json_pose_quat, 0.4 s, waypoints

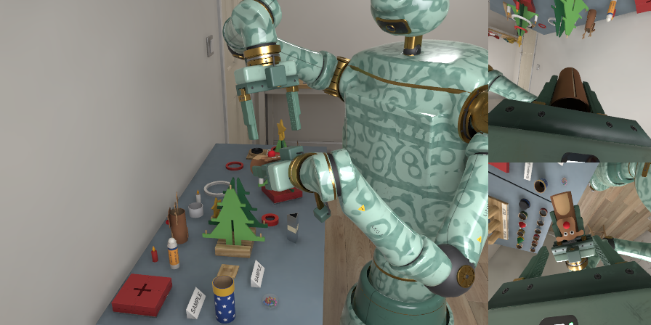R 465 34 1211, 0 28 -96, -100 0 0, 85. L 464 11 1119, 0 -95 -30, 100 0 0, 45. Base. Camera 884 693 1484, -43 -81 -40, -87 48 -4
{"right": {"position": [0.465, 0.034, 1.211], "rotation": [0.102, -0.699, 0.700, 0.101], "gripper": 0.085}, "left": {"position": [0.464, 0.011, 1.119], "rotation": [0.416, 0.570, 0.571, -0.420], "gripper": 0.045}, "base": [0.000, 0.000, 0.000]}

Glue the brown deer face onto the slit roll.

{"left": {"position": [0.464, 0.010, 1.119], "gripper": 0.042}, "base": [-0.003, -0.005, -0.011]}
